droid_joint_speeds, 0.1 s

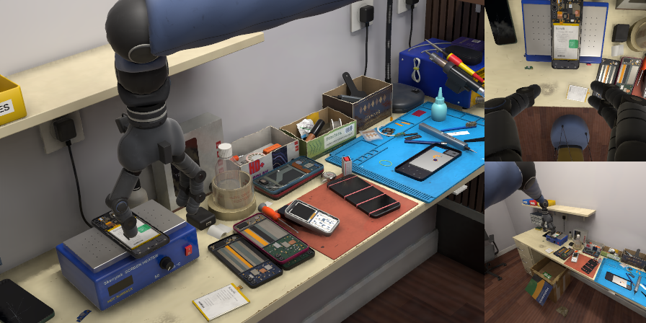R joints 111 -4 -125 57 -67 33 -116, 972 99 183, 7 0 -100, -3 -100 0, 90, tips 0 -57 177, 15 56 178, -15 55 178. Torso joints 580. Camera 127 580 799, 69 -54 -48, -65 -76 -8

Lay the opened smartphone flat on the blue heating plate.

[0.00, 0.00, 0.00, 0.00, 0.00, 0.00, 0.00, 0.41, 0.000, 0.000, 0.000, 0.000, 0.000, 0.000, 0.000, 0.000, 0.000, 0.000]
